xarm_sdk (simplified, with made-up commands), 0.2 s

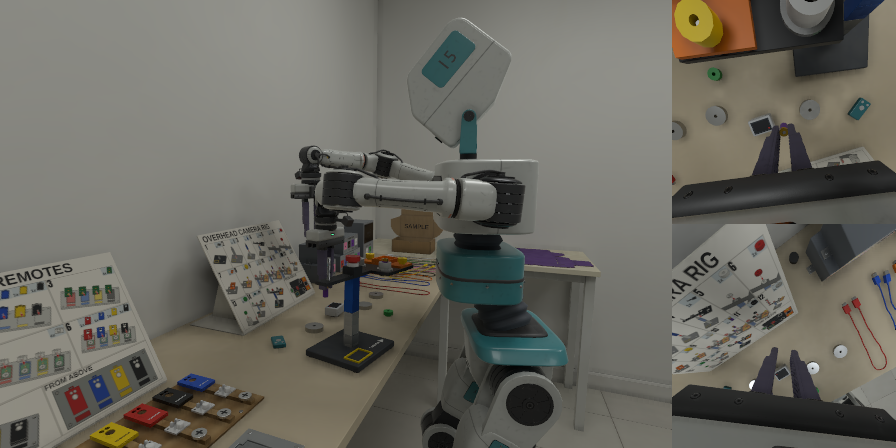R 530 -221 237, -1 0 -100, -84 -54 0, 23. L 451 -46 112, 1 1 -100, 43 90 1, 15. Base. Camera 244 1064 429, 16 -98 -12, -99 -16 0
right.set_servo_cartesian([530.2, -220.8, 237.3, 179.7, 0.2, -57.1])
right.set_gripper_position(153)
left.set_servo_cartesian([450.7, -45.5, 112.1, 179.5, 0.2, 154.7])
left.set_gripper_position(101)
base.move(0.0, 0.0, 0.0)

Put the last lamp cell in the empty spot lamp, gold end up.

right.set_servo_cartesian([530.3, -220.8, 237.5, 179.7, 0.2, -57.1])
left.set_servo_cartesian([442.7, -45.6, 125.9, 179.5, -0.2, 154.1])
left.set_gripper_position(3)
base.move(-0.1, 0.0, 0.0)
